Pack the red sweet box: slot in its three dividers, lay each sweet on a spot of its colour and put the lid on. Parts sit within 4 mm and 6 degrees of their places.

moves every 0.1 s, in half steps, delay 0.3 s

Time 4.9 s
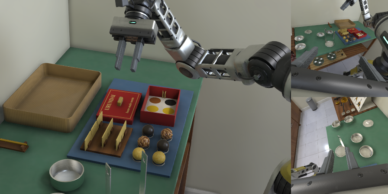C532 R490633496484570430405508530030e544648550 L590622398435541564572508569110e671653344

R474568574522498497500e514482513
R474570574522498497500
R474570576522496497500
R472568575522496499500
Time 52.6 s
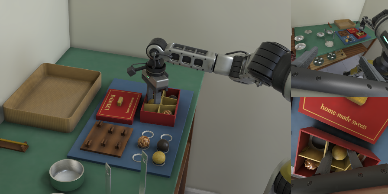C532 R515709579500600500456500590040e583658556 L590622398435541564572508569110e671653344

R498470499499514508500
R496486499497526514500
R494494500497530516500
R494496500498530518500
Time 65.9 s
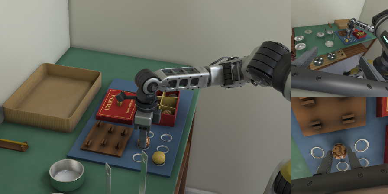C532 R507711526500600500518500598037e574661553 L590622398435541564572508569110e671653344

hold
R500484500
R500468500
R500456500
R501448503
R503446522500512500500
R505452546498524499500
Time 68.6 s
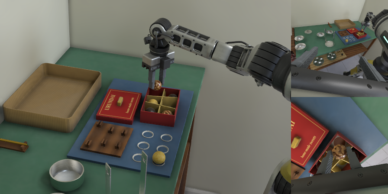C532 R517698592500600500576500565037e580653559 L590622398435541564572508569110e671653344

R498528499
R500534500
R500538500
R500538500
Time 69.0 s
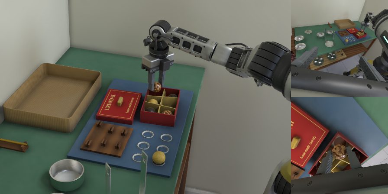C532 R517701592500600500576500565037e580654558 L590622398435541564572508569110e671653344

R500528500
R500514500500500500503
R500504500
hold
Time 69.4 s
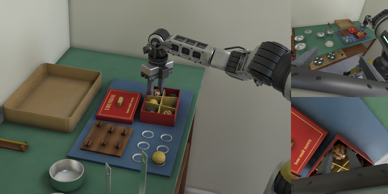C532 R517709592500600500576500565037e580656557 L590622398435541564572508569110e671653344

hold
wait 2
R500486500
R500472500
R500462500
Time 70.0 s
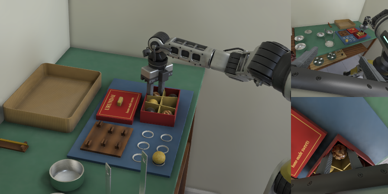C532 R517710592500600500576500565040e580656557 L590622398435541564572508569110e671653344

R500456494
R501458466
R502468435500500500508e522516493
R503484412e524528485
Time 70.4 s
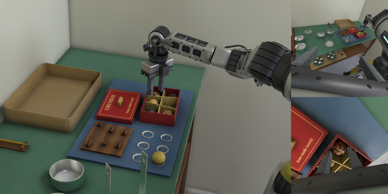C532 R517702591500600500576500565040e581654558 L590622398435541564572508569110e671653344

R503496399e521530482
R503500393
R502502392
R502502392
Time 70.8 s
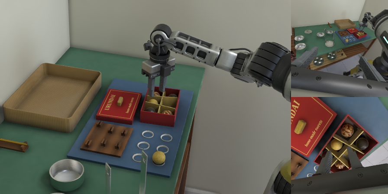C532 R517698573500600500576500566040e586658556 L590622398435541564572508569110e671653344

R502502392e501506496
R503502393e496500501
R503502393e486496504
R502502391e475492506
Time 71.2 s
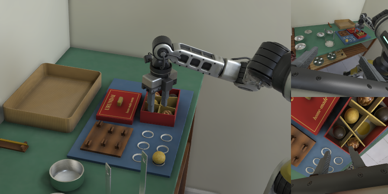C532 R517698550500600501576500565048e587662553 L590622398435541564572508569110e671653344

R502502392e465496503
R502502392e453490507
R502502397e443490506
R502512420e453500496
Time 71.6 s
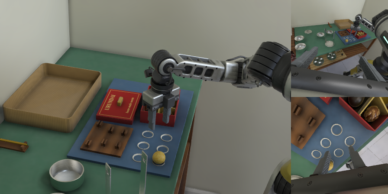C532 R518698526500600501576500565048e582661554 L590622398435541564572508569110e671653344

R499520447498502499500
R499514472
hold
hold
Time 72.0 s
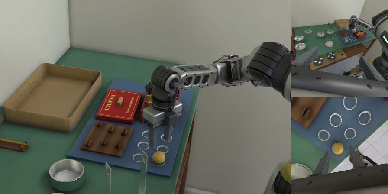C532 R518701508500600500576500565048e572661554 L590622398435541564572508569110e671653344

hold
R502520501
R502538501
R499542502
R499536502
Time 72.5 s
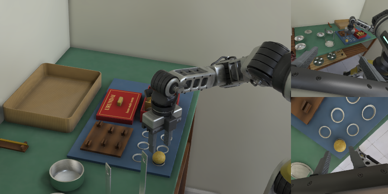C532 R518701507500600500576500565048e572661553 L590622398435541564572508569110e671653344

R500526500
R500514500
hold
hold
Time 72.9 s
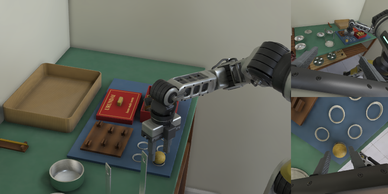C532 R518710508500600500576500565048e574662553 L590622398435541564572508569110e671653344

R500500500500500500487
hold
hold
hold
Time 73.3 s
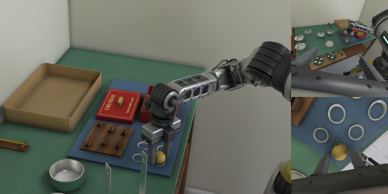C532 R518711508500600500576500565048e574662553 L590622398435541564572508569110e671653344

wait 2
R500484500
R500468500
R500456500
R501448504
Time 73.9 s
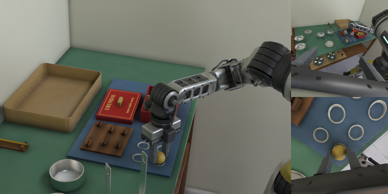C532 R518711508500600500576500565036e574662553 L590622398435541564572508569110e671653344

R504446525500498500500
R508452549
R512474574500498500500
R512494593502496501500
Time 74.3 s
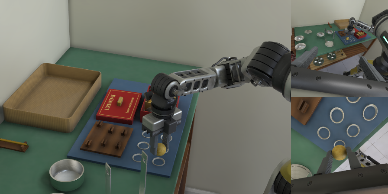C532 R518700509500600500576500565036e573660554 L590622398435541564572508569110e671653344

R513502602
R515502603500498500500
R513502602500498500500
R513502602
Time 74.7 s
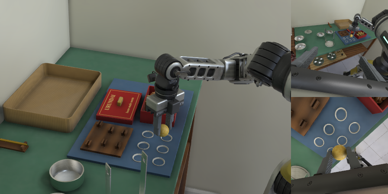C532 R521696526500600500574500567036e586658556 L590622398435541564572508569110e671653344

R514502600502496501500
R515502603e521502495
R515502603502498501500e513506494
R513504596500498500500e506492502
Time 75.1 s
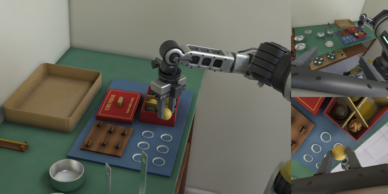C532 R524696549500600499574500568036e596654557 L590622398435541564572508569110e671653344

R511508578e501490504
R506512555502498501500e496504499
R503508527e497508497
Re499504497
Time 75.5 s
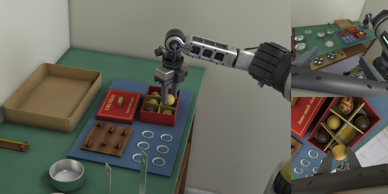C532 R528697571500600499572501569036e598653556 L590622398435541564572508569110e671653344

R500500500
hold
hold
hold
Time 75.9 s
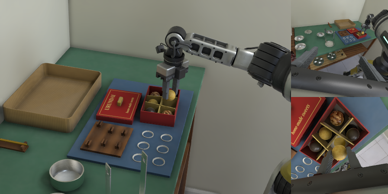C532 R529698576499600500572500570036e597654556 L590622398435541564572508569110e671653344

hold
hold
R499500497
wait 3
R500508500
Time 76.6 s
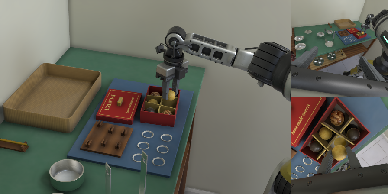C532 R528698576500600500572500570036e597654556 L590622398435541564572508569110e671653344

R502520501
R501528503
R499534502
R500538500
R501538498
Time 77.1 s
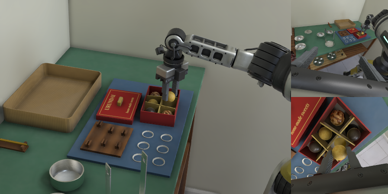C532 R529701576500600500572500570036e597655555 L590622398435541564572508569110e671653344

R500528500
R500514500500500500503
R500504500
hold
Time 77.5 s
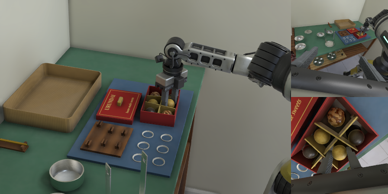C532 R529709576500600500572500570036e597658554 L590622398435541564572508569110e671653344

hold
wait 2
R500486500
R500470500
R500456500
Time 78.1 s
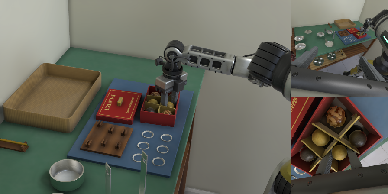C532 R529710576500600500572500570039e597658553 L590622398435541564572508569110e671653344

R500452500501498498500
R502464505501486498500
R502480511500474500461e500490506
R506492519500468500500e500502500
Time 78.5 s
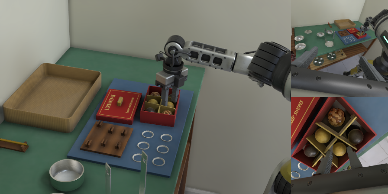C532 R529703576500600500572500570039e597655555 L590622398435541564572508569110e671653344

R509498522500468500500e497508497
R509502524500468500500e501502498
R509502524500468500500e501494503
R508500526500468500500e499498502
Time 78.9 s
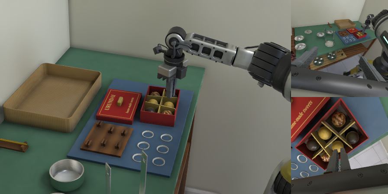C532 R530699579500600501556499583000e597654556 L590622398435541564572508569110e671653344

R508500526500468500500e496506499
R509504524500468500500e498502499
R508506520500470500500
R505514515500480500500
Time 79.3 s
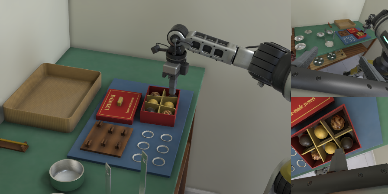C532 R532699584500600500534500594000e597654556 L590622398435541564572508569110e671653344

R504524508e496516492
R499524502e494526487
R500516500e493522489
R497508503
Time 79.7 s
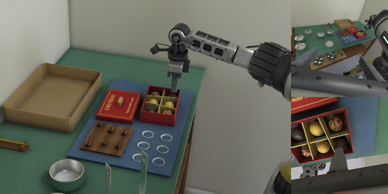C532 R533701588500600500517500599000e597655556 L590622398435541564572508569110e671653344

R492502506
R489500507
R489500507
R490502509
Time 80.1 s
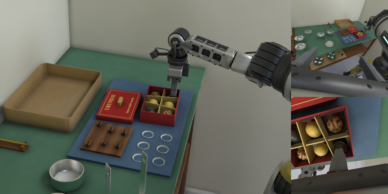C532 R533704589500600500517500599000e595657555 L590622398435541564572508569110e671653344

R491500507
R494498504
R497494501
R500484500
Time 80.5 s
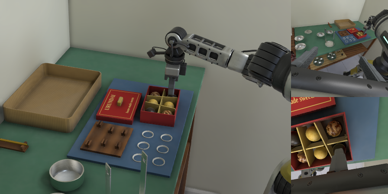C532 R530704591500600500517500599000e593657556 L590622398435541564572508569110e671653344

R500474500
R500472500
R500476500
R500488500
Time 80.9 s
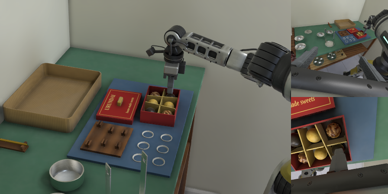C532 R530702591500600500517500599000e592655556 L590622398435541564572508569110e671653344

hold
hold
hold
R501508484502500513500
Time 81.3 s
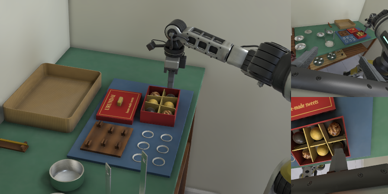C532 R530698591500600500517500599000e592654557 L590622398435541564572508569110e671653344

R503514467505500527540
R506510453505500534540e565550448
R508504446505500534540e565548442
R508506448505500529540e558542442
R506510458502500524540e544534447
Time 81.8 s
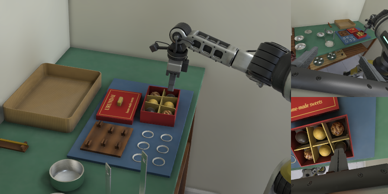C532 R530700586487599503517499599031e602661550 L590622398435541564572508569110e671653344

R502518475502500513517e523524464
R501524492501500504500
R500518500
hold
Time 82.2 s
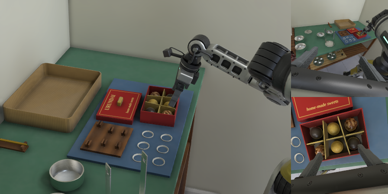C532 R532701576467594506517500599098e612669539 L590622398435541564572508569110e671653344

hold
R500500500500500500472
hold
hold
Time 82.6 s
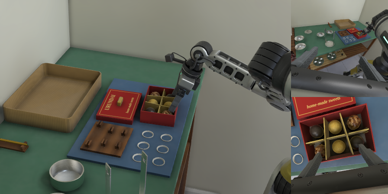C532 R532704575466594506517500599098e612669538 L590622398435541564572508569110e671653344

hold
R500500500500500500494
hold
R500500500500500500496
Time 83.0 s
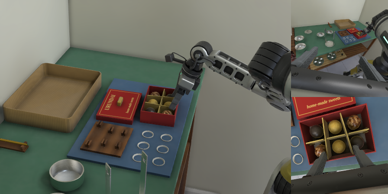C532 R532704576466594506517500599070e612669538 L590622398435541564572508569110e671653344

hold
hold
hold
R500486500
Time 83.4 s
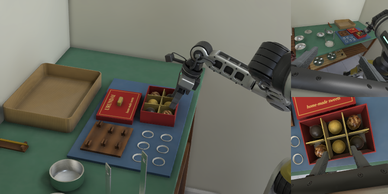C532 R532704576466594506517500599060e612669538 L590622398435541564572508569110e671653344

R500472500
R500470500
R500476500
R500484500
hold
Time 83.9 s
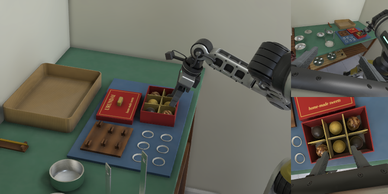C532 R532700576466594506517500599060e612668540 L590622398435541564572508569110e671653344

R500500500
hold
hold
R499502515496512492500
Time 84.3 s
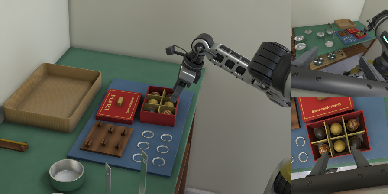C532 R532698575466594506517500599060e612667540 L590622398435541564572508569110e671653344

R500502530493522483500
R500502536492526480500
R500502536491528482500
R500502536491528482500
R500502536492528480500
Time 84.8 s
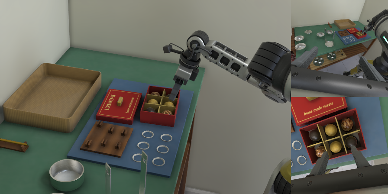C532 R532698581476597506530502595060e607664546 L590622398435541564572508569110e671653344

R500502536494528481500
R501504534494526481500e457486521
R501508528495522485500e461492514
R499512521495516490500
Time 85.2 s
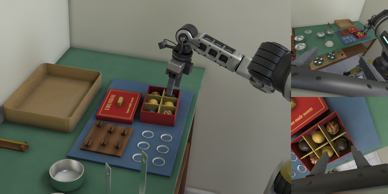C532 R532699589491600503551502586060e598660552 L590622398435541564572508569110e671653344

R500508511
R501502503501502498500
R500500500
hold
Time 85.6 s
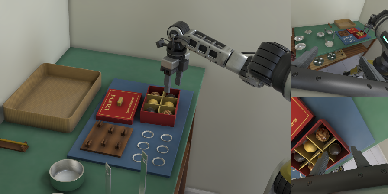C532 R532701593500600499561500579060e591659554 L590622398435541564572508569110e671653344

hold
R500508500
R501516498
R501520498
R498520499
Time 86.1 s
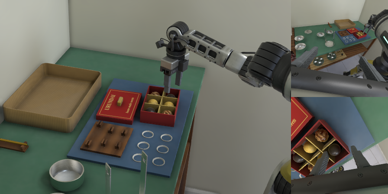C532 R532701593500600500561500579060e591659554 L590622398435541564572508569110e671653344

R498514499
R500508500
R503504503
R504500506
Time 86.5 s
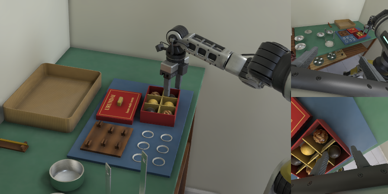C532 R532705593500600500561500579060e591660554 L590622398435541564572508569110e671653344

R504500506
R504500506
hold
hold
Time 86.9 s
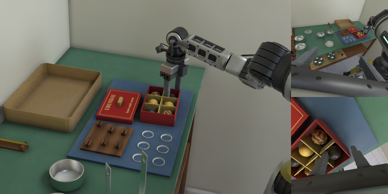C532 R532705594500600500561500579060e592660554 L590622398435541564572508569110e671653344

R498498499
R499494497
R499482497
R500474500
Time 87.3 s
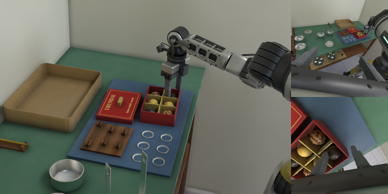C532 R533705594500600500561500579060e592660554 L590622398435541564572508569110e671653344

R500474500
R500476500
R500486500
hold
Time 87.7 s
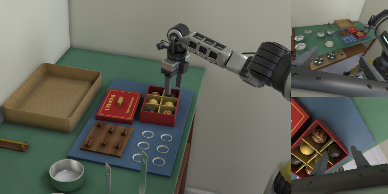C532 R533701594500600500561500579060e592658555 L590622398435541564572508569110e671653344

hold
hold
hold
R499500502
hold
